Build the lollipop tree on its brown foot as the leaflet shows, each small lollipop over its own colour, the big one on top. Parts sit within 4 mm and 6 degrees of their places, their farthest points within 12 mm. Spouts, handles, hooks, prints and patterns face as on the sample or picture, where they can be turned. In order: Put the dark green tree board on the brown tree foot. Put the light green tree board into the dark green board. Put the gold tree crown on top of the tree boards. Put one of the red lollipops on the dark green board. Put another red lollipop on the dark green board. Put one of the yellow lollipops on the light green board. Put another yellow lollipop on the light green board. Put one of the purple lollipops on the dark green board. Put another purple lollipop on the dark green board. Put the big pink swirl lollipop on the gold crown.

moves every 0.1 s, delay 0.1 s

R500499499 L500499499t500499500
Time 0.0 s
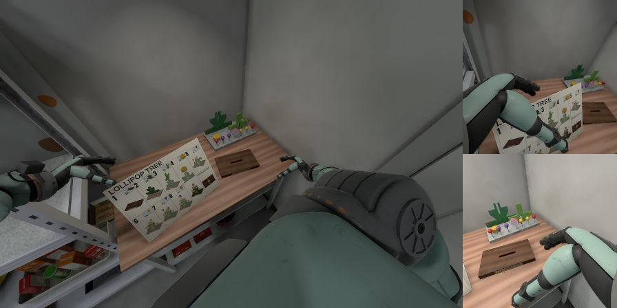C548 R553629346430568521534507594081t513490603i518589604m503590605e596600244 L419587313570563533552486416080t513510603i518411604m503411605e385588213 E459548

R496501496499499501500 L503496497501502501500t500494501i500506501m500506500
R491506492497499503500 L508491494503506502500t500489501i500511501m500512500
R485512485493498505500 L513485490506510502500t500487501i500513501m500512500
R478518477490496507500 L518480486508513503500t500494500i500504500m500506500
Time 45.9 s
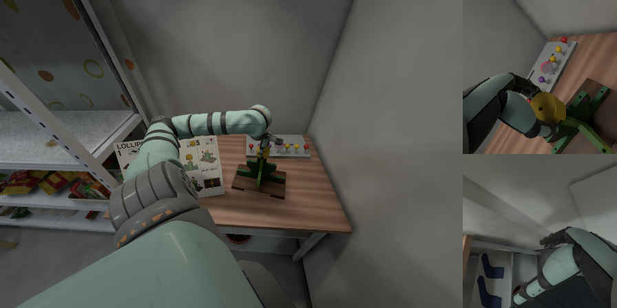C544 R561646202489527596573567489081t513490603i518589604m503590605e502586117 L528607363497600493457493410045t513490604i518432605m503432605e444569350 E556542

L500502499500501502500
L500506500500501503500
L501506500e503508499
L500506499500499500500
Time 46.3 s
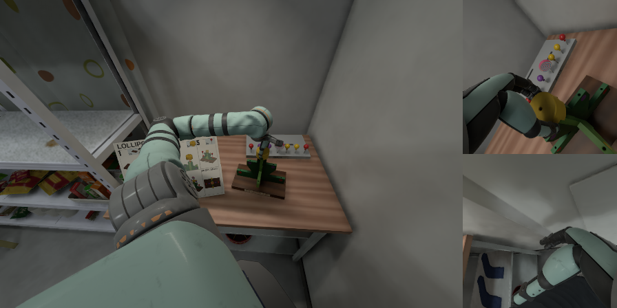C544 R561646202489527596573567489081t513490603i518589604m503590605e502586117 L528609363495600493456491411045t513490604i518432605m503432605e445570350 E556542

L500506499500498500500
L500506500
L500505500500502500500
L500504500501506500500
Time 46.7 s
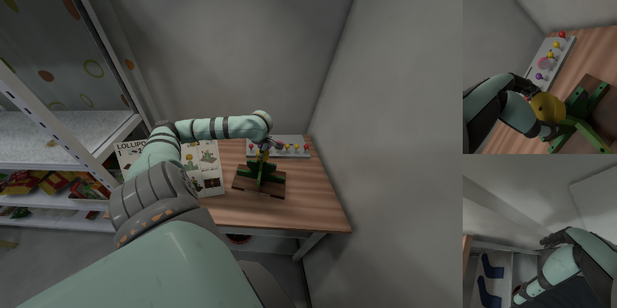C544 R561646202489527596573567489081t513490603i518589604m503590605e502586117 L528612363495600493457491410045t513490604i518432605m503432605e446573349 E556542

hold
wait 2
Lt501485498i499510499m500505499
L500498499500501501500t499500500i500500501m500501500
Lt500501500i500499500m500499500
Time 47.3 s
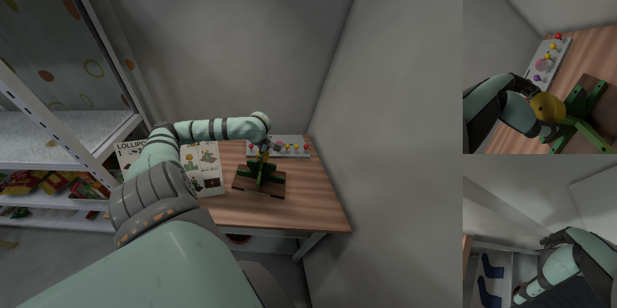C544 R561646202489527596573567489081t513490603i518589604m503590605e502586117 L528613363494600494453492412045t513490604i518432605m503432605e444574349 E556542

Lt500501500i500499500m500498500
Lt500501500i500499500m500498500
Lt500502500i500498500m500497500
Lt500507500i500493500m500493500
L501497500t500505500m500495500
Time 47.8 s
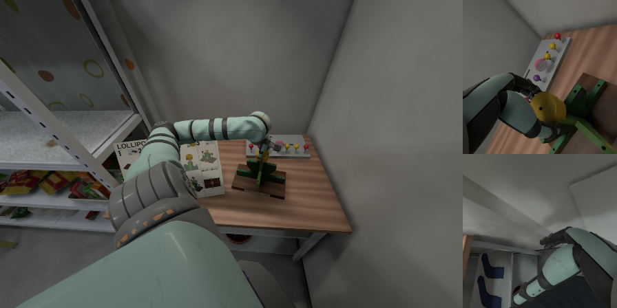C544 R561646202489527596573567489081t513490603i518589604m503590605e502586117 L528613363494600494452492413051t513493605i518429606m503429605e445573349 E556542

L501490501t499503500i500497500
L501483502i499501500
L500480507501499500500
L498480515502498499500t500499500
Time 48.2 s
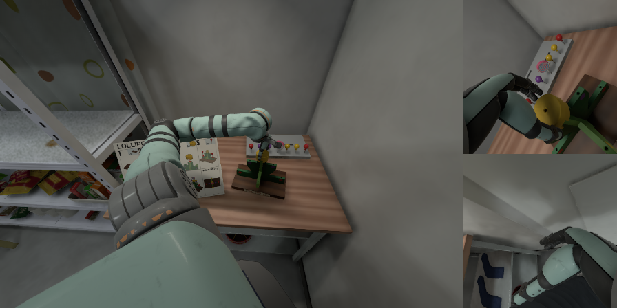C544 R561646202489527596573567489081t513490603i518589604m503590605e502586117 L528609363494600494452491413061t513498605i518424606m503424605e445571350 E556542

L494485528504496498500
L491493540506495497500e492503496
L490501545507495497500
L489508545508494497500
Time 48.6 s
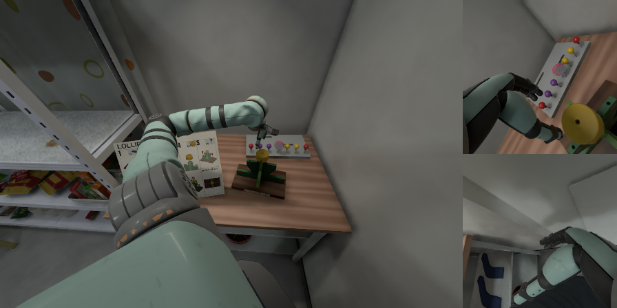C544 R561646202489527596573567489081t513490603i518589604m503590605e502586117 L526604376497600499457498410060t513497605i517424606m503424605e443568350 E556542

L491516544508494496500
L493522541508494496500
L494530535508494497500
L496536529508495497500
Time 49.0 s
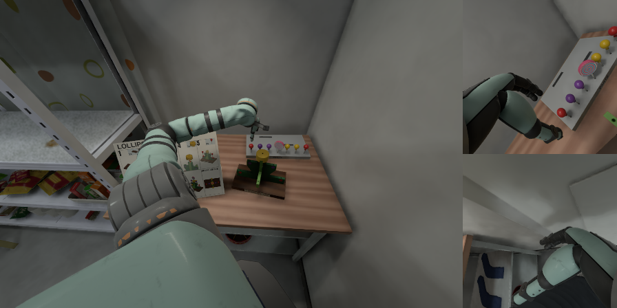C544 R561646202489527596573567489081t513490603i518589604m503590605e502586117 L522610396502600509465509407060t513497605i517424606m503424605e442575347 E556542

L499538522508495497500
L501536514507496497500
L501528508504497498500
L501519504502499499500
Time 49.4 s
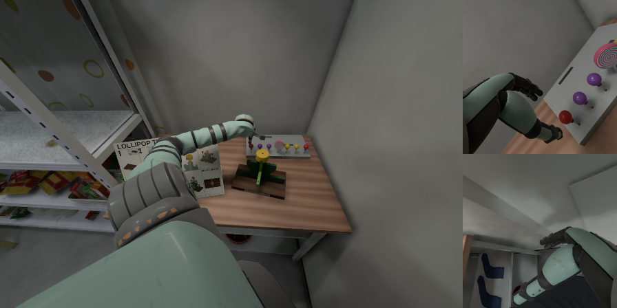C544 R561646202489527596573567489081t513490603i518589604m503590605e502586117 L521628407505598520473521406060t513497605i517424606m503424605e445588343 E556542

L501508501
L501502499
hold
hold
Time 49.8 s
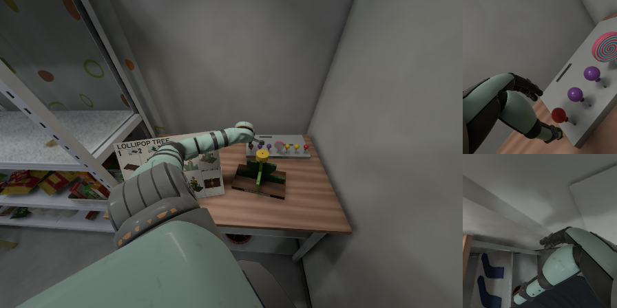C544 R561646202489527596573567489081t513490603i518589604m503590605e502586117 L521632408506598521474522406060t513497605i517424606m503424605e446589343 E556542

L501505501t500498500i500501500m500503500
L501511503501499500500t500495500i500503500m500505500
L501515504i500503500m500505500
L501516503t500496500i500503500m500505500
